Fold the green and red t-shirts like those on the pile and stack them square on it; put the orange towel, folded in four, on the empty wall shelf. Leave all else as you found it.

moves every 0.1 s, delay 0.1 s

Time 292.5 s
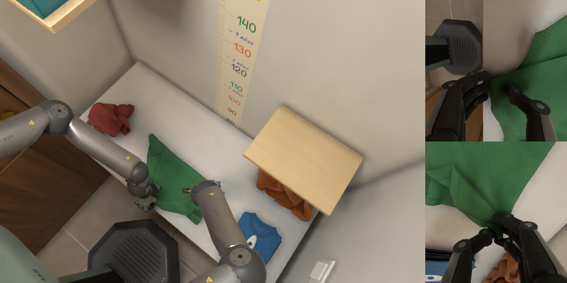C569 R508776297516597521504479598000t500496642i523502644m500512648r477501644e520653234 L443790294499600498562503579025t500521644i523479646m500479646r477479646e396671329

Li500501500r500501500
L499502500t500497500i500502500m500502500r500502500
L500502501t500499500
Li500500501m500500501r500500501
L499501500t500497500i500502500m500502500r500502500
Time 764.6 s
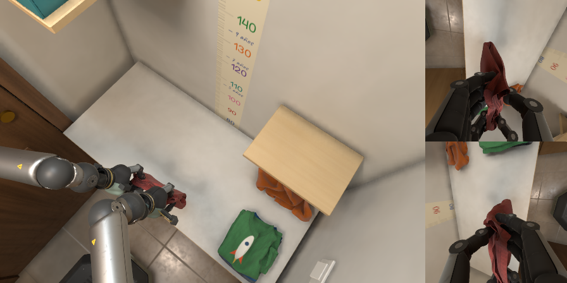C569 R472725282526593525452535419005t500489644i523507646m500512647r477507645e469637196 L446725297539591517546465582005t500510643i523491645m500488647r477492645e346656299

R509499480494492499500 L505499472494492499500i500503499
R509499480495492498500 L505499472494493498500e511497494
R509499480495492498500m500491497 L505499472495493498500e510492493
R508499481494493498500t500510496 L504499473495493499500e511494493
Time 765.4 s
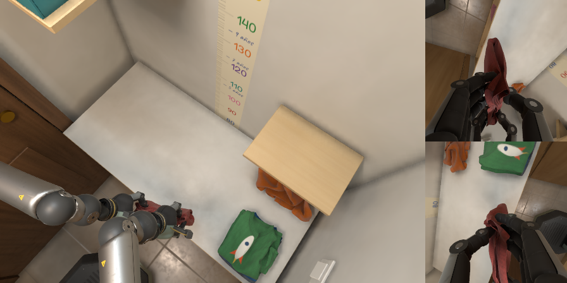C569 R480725266526595516475523406005t500490644i523507646m500513647r477507645e473633186 L451725274539591512524477594005t500510643i523492645m500488647r477492645e355654294

R509499481495493498500t500510496 L504499473495493499500e511492491
R508499481495493498500r500496499 L504499474495493499500e511494491
R506499484496494498500 L503499478496494499500
R504499489497496499500i500496498 L501499485497496499500
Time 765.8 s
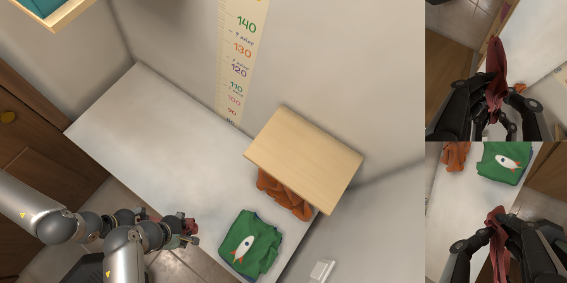C569 R484725258527596511486516402005t500490644i523507646m500513647r477506646e475632181 L454725263540591509513484598005t500510643i523492645m500488647r477492645e360651290

R502499495498498499500 L499499493498498499500
L498499498
hold
hold
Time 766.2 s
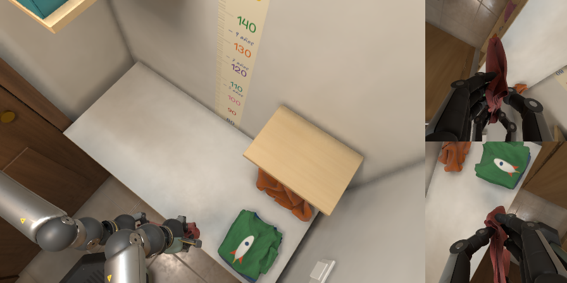C569 R485725256528596510489514402005t500490644i523507645m500513647r477506646e475631180 L454725260540591509510486598005t500510643i523492645m500488647r477492645e362652289

hold
B500500499
B505502493
B513506480
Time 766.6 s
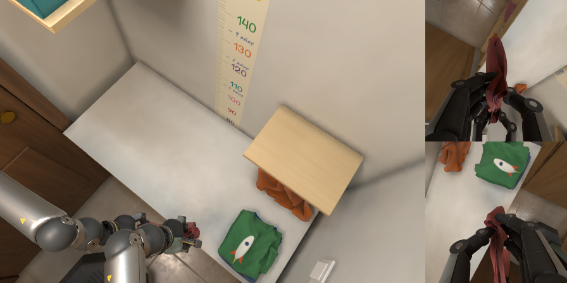C569 R485725255528596510488514402005t500490644i523507645m500513647r477506646e475631180 L454725259541591508511486598005t500510643i523492645m500488647r477492645e362652289

B522511466
B530515453
B538517443
B543518436
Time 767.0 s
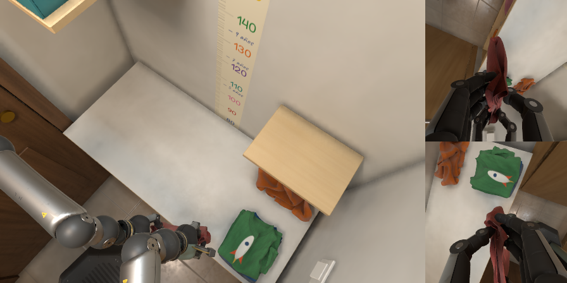C569 R497725251529596507477514404005t500490644i523507645m500513647r477506646e478631177 L467725258541591504522486597005t500510643i523492645m500488647r477492645e375652297

B546519430
Rt500510495 B547520427
B546520428
B544519432
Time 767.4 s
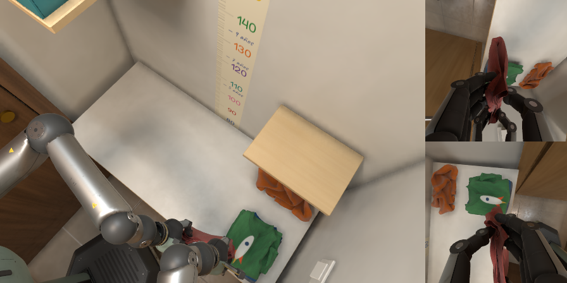C569 R518725238529596500457513411005t500490644i523507645m500513647r477506646e483631171 L490725252541591495542486590005t500510643i523492645m500488647r477492645e408652309

Rr500496498 B539517439
Lm500508497 B533515449
B525511462
B517507474
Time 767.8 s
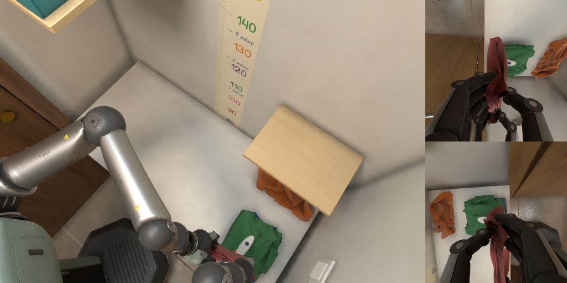C569 R533725226529596495442513420005t500490644i523507645m500513647r477506645e486631164 L507726244539591488557486581005t500510643i523492645m500488647r477492645e438652314

B507503488
hold
hold
hold
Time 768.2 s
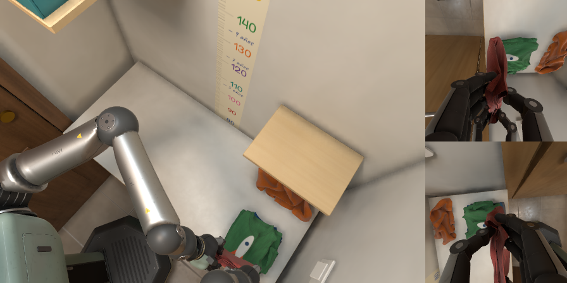C569 R534725222529596494439514422005t500490644i523507645m500513647r477506645e487631162 L510725241539591486560486579005t500510643i523492645m500487647r477492645e446652314

hold
hold
hold
hold
